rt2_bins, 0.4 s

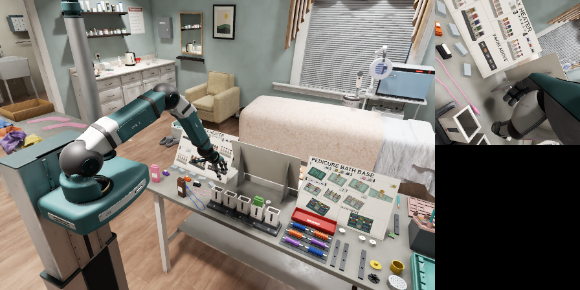R 241 618 190, 29 3 -96, -9 100 0, 45, tips 15 17 124, 21 77 125, 4 77 125. Base. Camera 684 -421 958, -36 81 -46, 91 42 1

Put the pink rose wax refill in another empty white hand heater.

0 128 128 128 128 128 128 134 128 128 128 128 128 128 128 128 128 26 128 129
